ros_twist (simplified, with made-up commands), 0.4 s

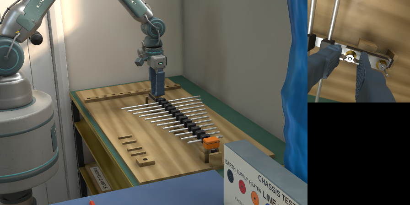R 565 77 96, 0 0 -100, -14 99 0, 30. Base. Camera 177 -1748 707, 19 92 -33, 97 -22 -5

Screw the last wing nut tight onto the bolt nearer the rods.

twist: {linear: {x: 0.027, y: -0.009, z: 0.000}, angular: {x: 0.01, y: -0.01, z: -2.02}}
gripper: {position: 0.021}
cmd_vel: {linear: {x: 0.000, y: 0.000}, angular: {z: 0.000}}
